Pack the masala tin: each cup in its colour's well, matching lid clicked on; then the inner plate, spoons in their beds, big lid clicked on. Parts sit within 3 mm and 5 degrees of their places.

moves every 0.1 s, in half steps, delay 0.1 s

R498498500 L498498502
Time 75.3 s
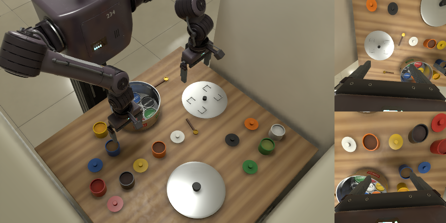C557 R459764397500600500427500432110e412639377 L522732441500600500427500432110e528637513

R498496502 L498494500
R498486502e502488500 L498486500e500486494
R498472500e504474498 L496472500e502472494
R498460500e504464498 L496460502e502462494
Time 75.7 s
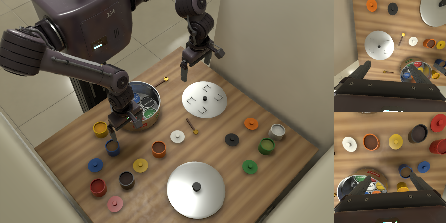C557 R459762397500600500427500432110e411637378 L522730441500600500427500432110e528635513

R496452502e498458500 L498452502e500458496
R498446502e494454502 L498446502e496456498
R498452500e498458502 L496450500e498458496
R496462500e504464498 L496462502e502462494
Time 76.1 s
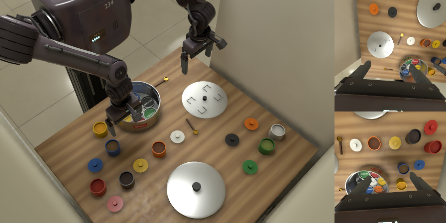C557 R459750397500600500427500432110e410625378 L522718441500600500427500432110e527624514

R498460500e504462498 L498460502e502460494
R500458500e502460500 L498458500e500458494
R498462502e504462500 L498460500e500460494
R496462502e504464498 L498462502e502462494
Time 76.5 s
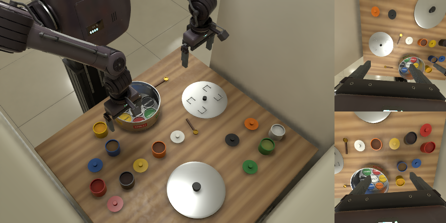C557 R459742397500600500427500432110e411617378 L522710441500600500427500432110e527615513

R496458502e502462498 L496460502e502460494
R498458500e502460500 L496458502e502460494
R498460500e502462500 L498458500e500460494
R498462500e504464500 L498460500e502462494
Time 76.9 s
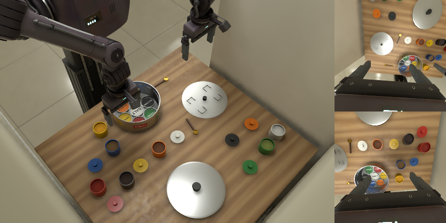C557 R459733397500600500427500432110e411608378 L522701441500600500427500432110e527606513

R498464502e506464498 L498464502e502462494
R498472502e512468495 L498472502e506464492
R498484502e508482496 L496484500e504478492
hold
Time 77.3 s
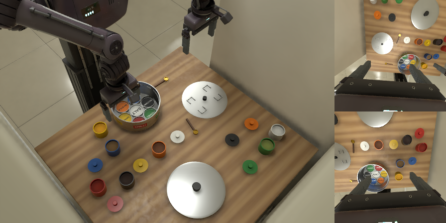C557 R459727397500600500427500432110e412601377 L522695441500600500427500432110e528599513

L498498502
hold
hold
hold
R502508502504506504462 L506506498494498500462e516520505
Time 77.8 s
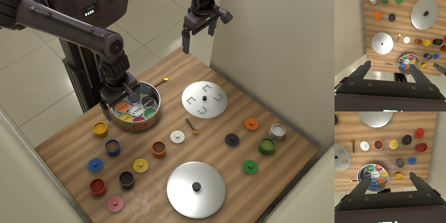C557 R459727397500600500427500432110e412601377 L522695441500600500427500432110e528599513

R508522504509516510500 L518516491486498503500e533542522
R518540507515528519500 L535532486476496505500
R531554508519540525500 L551544485466492508500
R540558504524548527500 L555550487460492506500
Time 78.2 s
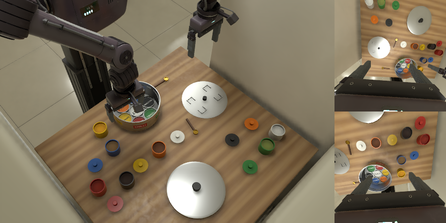C557 R463735398488599512415496448090e421611374 L529702438496599483430485431102e535610522

R546554497523552525500 L551552489458490504500
R489476511489482491500 L507502510500500500500
hold
R485476511
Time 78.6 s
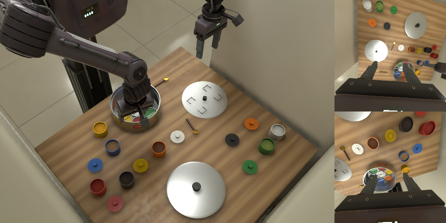C557 R463735398488598513414496450072e422611374 L529701438496598482430485431072e535611523

L508504502
hold
B497500500
B487501499
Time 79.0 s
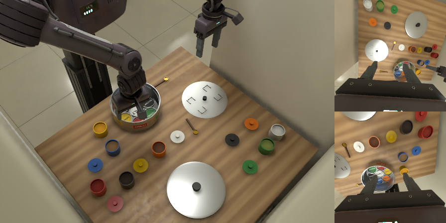C557 R464736399487598513414496450072e422612375 L530702439496598483430485430072e535611523

B473503500
B459506500
B449507501
L487492517498500498500 B444507501
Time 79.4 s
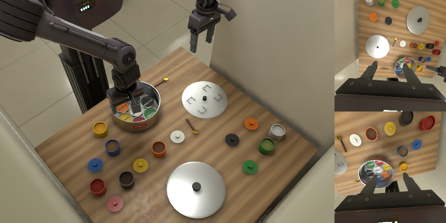C557 R455736412487598513414495450072e412611388 L521702451496598483430485431072e525611538

B444506501
B449506501
B459505501
B473503500
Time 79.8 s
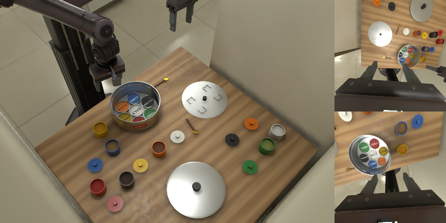C557 R440735432487598512414495449072e399612406 L506701472497598482430485430072e512611555

B488501500
hold
hold
hold
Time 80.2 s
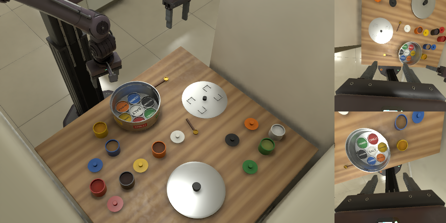C557 R440736433487598513414495449072e398612409 L506702473496598483430485430072e510611557

hold
hold
hold
hold
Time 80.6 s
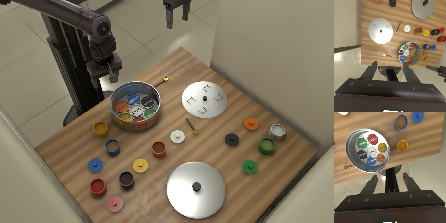C557 R439736434487598513414495449072e397611409 L505702474496598482430485430072e510611558

hold
hold
R504508498506508502500 L494510496496502504500
R508518502512516503500 L488524495492504506500
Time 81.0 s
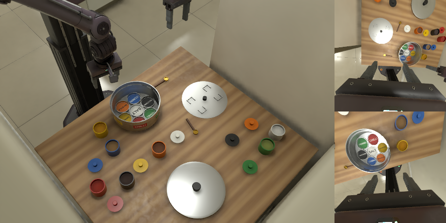C557 R440737433487598515413496451072e397613408 L505703473495598481430483431072e510612558

R516532503518530507500 L484546493487508513500
R526542500527542510500 L481564489479510517500
R534548496531548512500 L485576489471510518500
R538546494531552514500 L489580491465506516500
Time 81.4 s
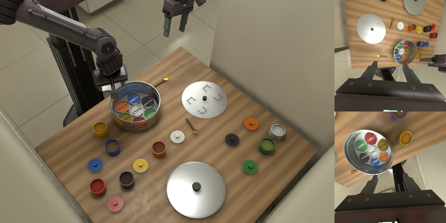C557 R446745433487592536403495477072e398626402 L502716470482593468428465440072e514623563

R538540494529554518500 L496574500463500512500
R536534492529552518500 L503564510460494508500
R535528490529552518500 L513552517462486504500e480568569
R537522488527554520500 L521540521466480500500e472556568
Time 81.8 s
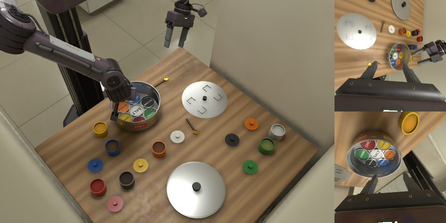C557 R455753431494580560403481515072e398644398 L503731472478579443434445450072e512640578

R537518486525554523500 L527526518468476496500
R539516482527552522500 L531518520470472494500e441586580
R539510478527552522500 L535510520472468494500e421602581
R541502478527552524500 L539502520474466494500e416592565
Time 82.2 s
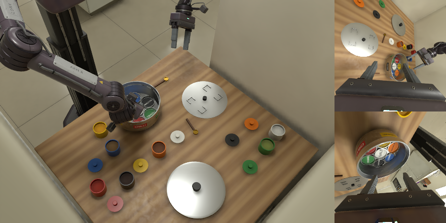C557 R464757427508566575421458545072e397659398 L511736476495564423442435451072e498659596

R541496476527552524500 L539496520473464492500e424566544
R540494472527552524500 L541496518475464491500e426562534
R540490468529550524500 L541492510477464491500e427570520
R540486466529550524500 L538492502479464491500
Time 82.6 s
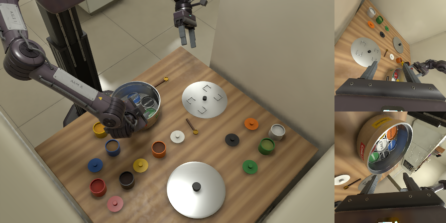C557 R473756421525554580449437558072e396668400 L520736479517550415450430449072e485670604

R540480466531550524500 L536494494482464493500
R540476462531550522500 L533494488484466493500
R540472458533548522500 L529498480487468491500
R540468456535548522500 L522504471492468492500
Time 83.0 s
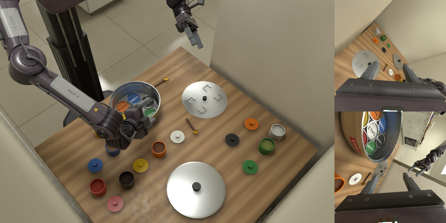C557 R483751412549539578489414551072e395677402 L529735477545536418461425446072e472688602

R539466454537548520500 L518510461498468494500
R537464450537548520500 L515516453504468496500
R535462448539546518500 L509524445510470499500
R535460446541546516500 L503532444514474505500
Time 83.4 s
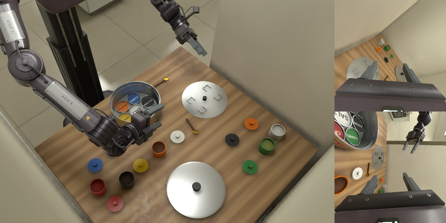C557 R493743400570528565517404522072e392682404 L533739466564536432473428437072e465707587

R535460444541546514500 L499538444521476509500
R531460444541546514500 L497542448525478513500
R527462444541546514500 L495542456527482516500
R525464442541546512500 L496542466527484520500e517526407
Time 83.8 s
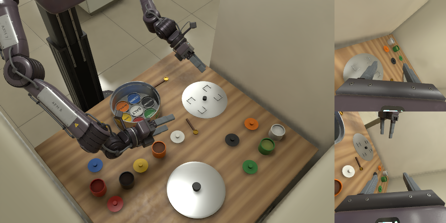C557 R500736387587519545529406483072e387689405 L533749455569553451491439422072e463719565

R519468445543546512500 L497542476527486524500e521514415
R513476449543546512500 L499540486526488529500e519508421
R503484454541548512500 L502536496526488531500e514506429
R496492462541548514500 L504534508526488535500e516502437
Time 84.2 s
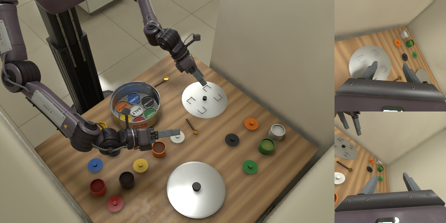C557 R503731375597518517525420445072e379700412 L533758451560574470510456411072e467721549

R484502471541546516500 L507528520522488537500e507500446
R477512481541546516500e477546551 L510524531520490539500
R466520494541546518500e475546556 L513518543518490541500
R456526505543544518500 L515514553516488541500
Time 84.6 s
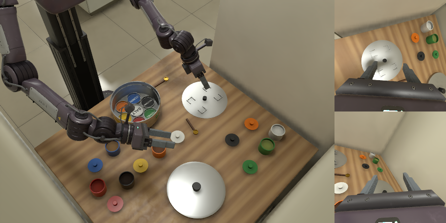C557 R498734370595529491508445417072e371711423 L536764457537592488528477407072e467721538

R449530513541544518500 L520508563512488541500
R445534523541544520500 L522504569510488539500
R438534534543544520500 L522500563508488534500
R434536540543544518500 L519496553506490528500
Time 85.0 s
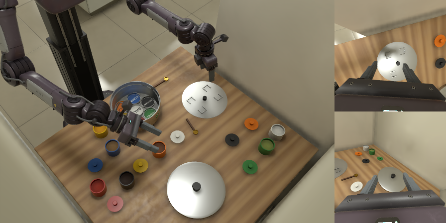C557 R486741374583548473483475405072e364718436 L540765470509600498541494409072e468720530

R429536546541544518500 L512496537503494518500
R425536552541544516500 L505496524503496510500
R423536559541546516500 L501496512
R421534563541546516500
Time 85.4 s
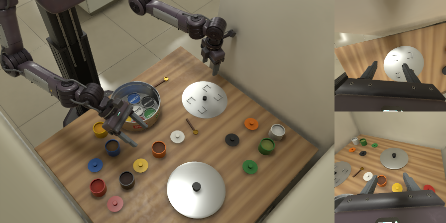C557 R469749385565568465452501412072e357722451 L542765476499600500544500410072e470719528

R420532565539546514500
R418532569539548514500
R416530575539548516500
R416526577537548516500
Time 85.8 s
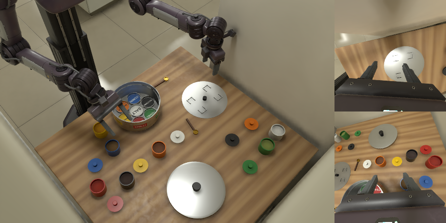C557 R451756400544584468423517439072e351723466 L542765476500600500544500410072e470719528

R414524577535550514500
R414524579535550514500
R413522581533550516500
R413520583533552516500
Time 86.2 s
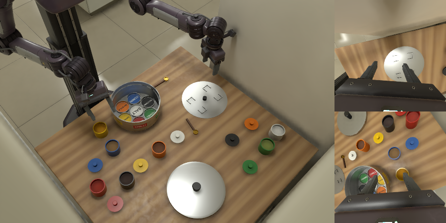C557 R431761417524595478404519479072e341719474 L542765476500600500544500410072e470719528

R413518585531552518500
R415516585529550518500
R426512574523544517500
R441508561519536515500
